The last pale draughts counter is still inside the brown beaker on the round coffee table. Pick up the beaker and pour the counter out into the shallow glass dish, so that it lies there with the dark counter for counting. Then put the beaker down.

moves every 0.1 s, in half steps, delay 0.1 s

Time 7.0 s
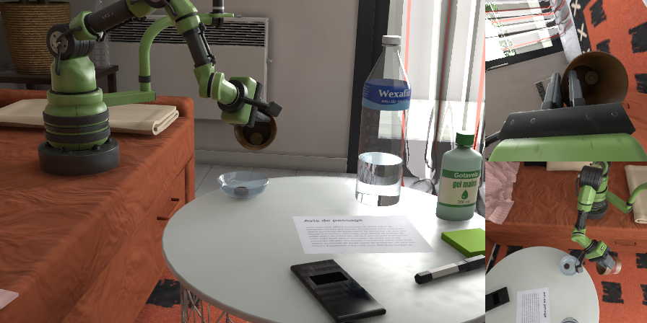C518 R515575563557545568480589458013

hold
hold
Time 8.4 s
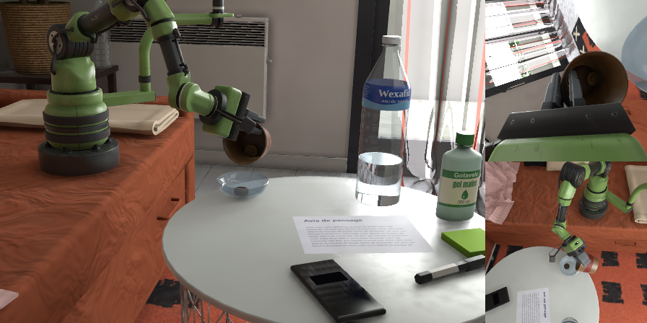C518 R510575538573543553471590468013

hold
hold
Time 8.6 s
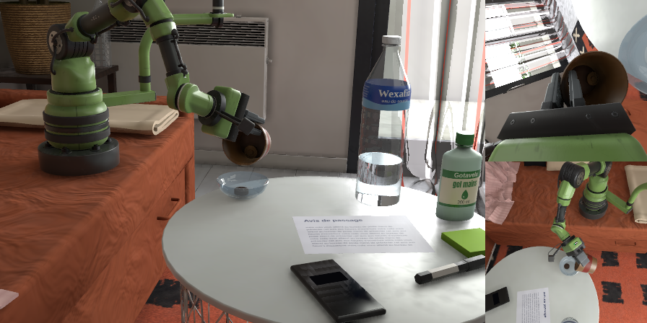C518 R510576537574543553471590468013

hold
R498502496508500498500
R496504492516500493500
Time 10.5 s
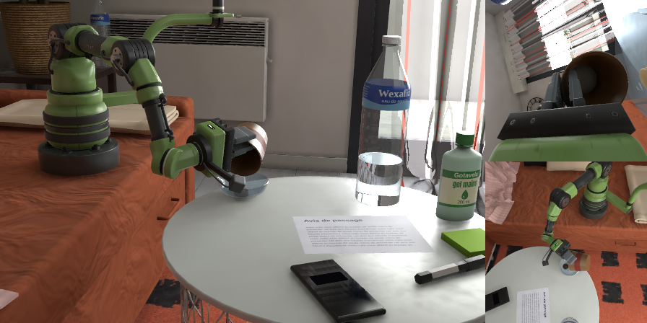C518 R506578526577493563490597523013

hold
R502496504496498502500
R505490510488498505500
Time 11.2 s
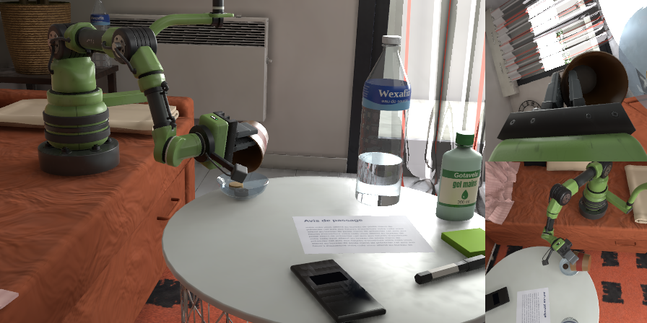C518 R507576529577503564486598512013

R510486501457492514500
R510490493457492514500
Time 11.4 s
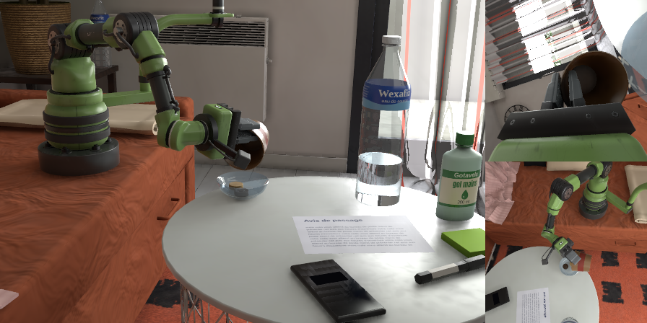C518 R508575530575515564482598499013

R511492483457494514500
R511490473457494514500
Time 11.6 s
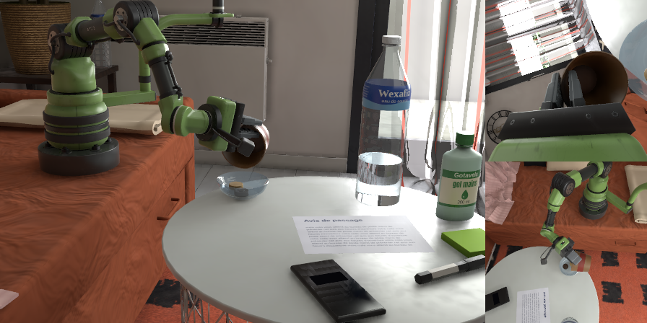C518 R509574530573526564478597486013

R510490465455494512500
R510490457455494512500
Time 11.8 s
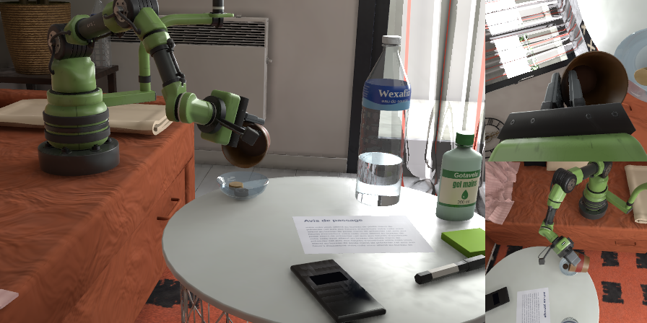C518 R510573528570537561475593473013

R508492452454494510500
R507494446456494510500
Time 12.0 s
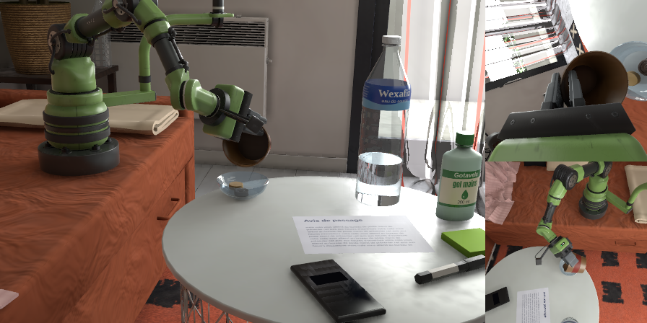C518 R511573524568547557472588460013

R507496442456494510500
R507498438454494510500
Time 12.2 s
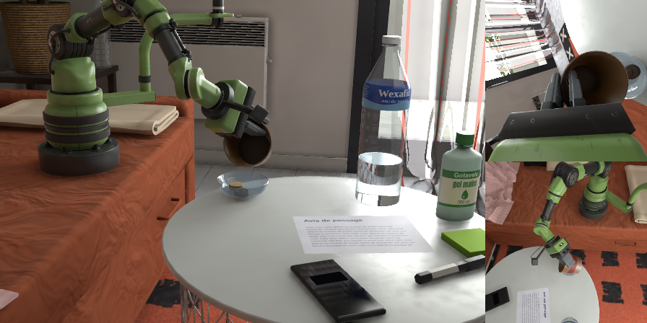C518 R511572521566554553471583452013

R507500434454494510500
R507502432454494510500
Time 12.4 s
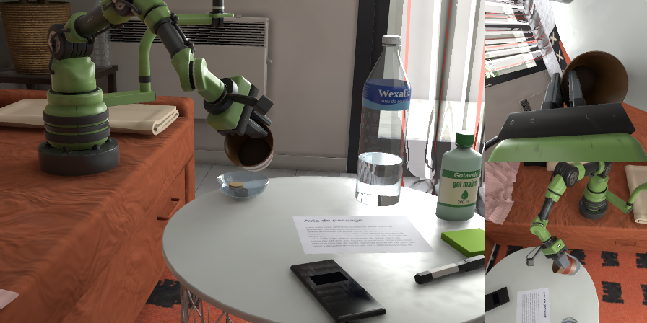C518 R512572515562564545469573438013

R504504430454496508500
R504506428452496508500
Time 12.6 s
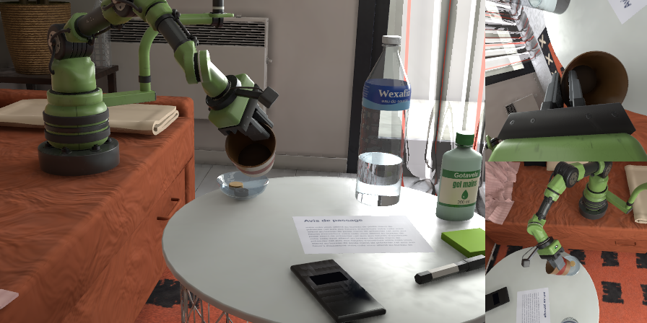C518 R513572509560571537469563429013

R502508428452494508500
R502512430454494508500
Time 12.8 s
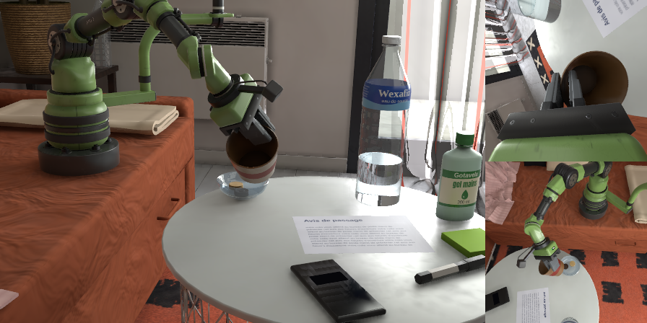C518 R513572503558577527469552420013

R501518432454494508500
R501524434454494506500
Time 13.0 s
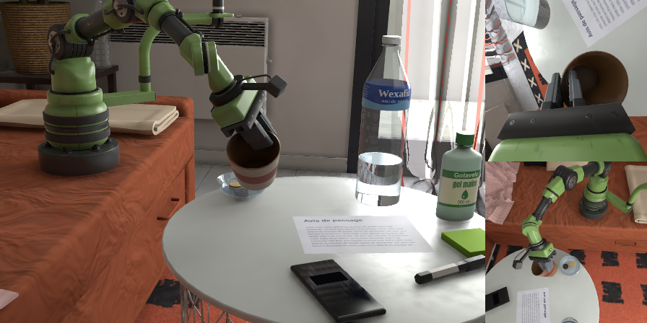C518 R513573497555582518469540414013

R501532436452494506500
R499540440452494506500
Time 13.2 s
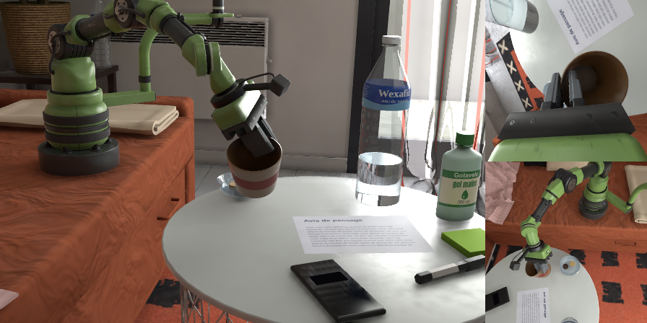C518 R513575492553584508470527409013

R499548446452494506500
R497554450456494506500
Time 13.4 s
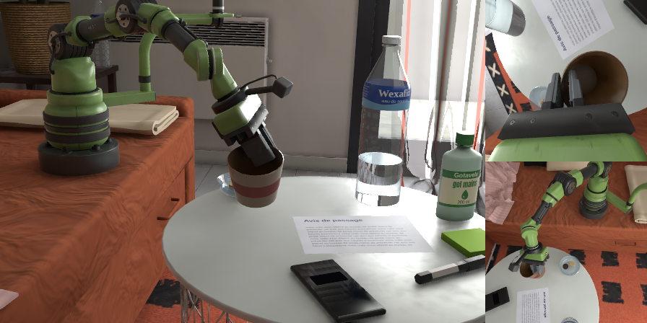C518 R513578486552585497471514405013

R498560460460496504500
R496564468468496504500
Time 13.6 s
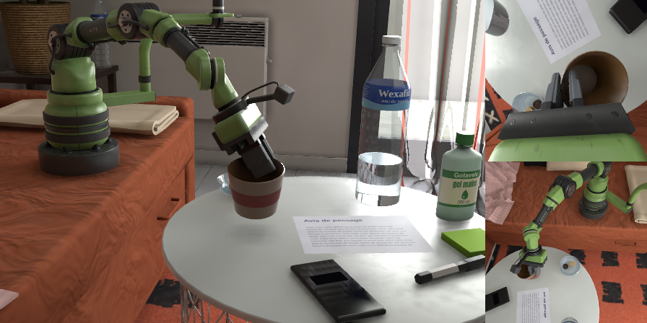C518 R513583482551585486473501404013

R497556482478498501500
R497544490
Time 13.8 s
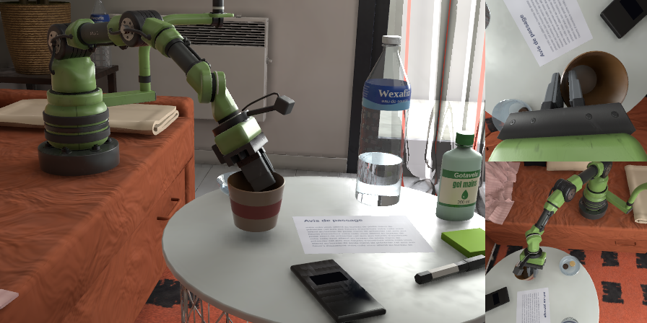C518 R513588479550584478474490404013

R500524498494500500500
hold
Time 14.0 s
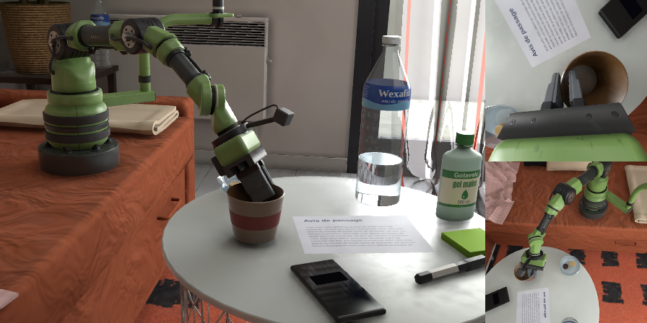C518 R513592478550583475475486404013

R500502500
hold
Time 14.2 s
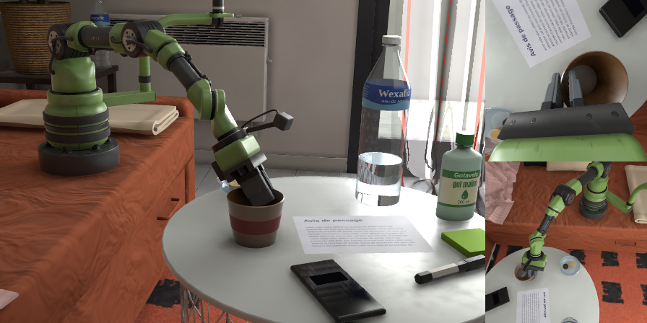C518 R513593478550582474475485404013

hold
R500500500500500500540
R498496500500500500540
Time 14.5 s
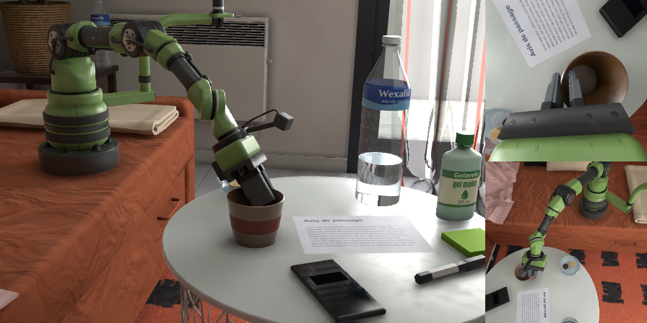C518 R513593478550582474475485404013

R494480502500500502540
R486458507500500502528
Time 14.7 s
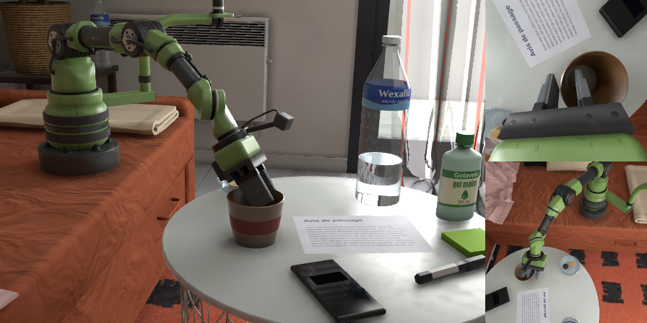C518 R513593478550582474475485404040

R477428513
R469402518500500500500
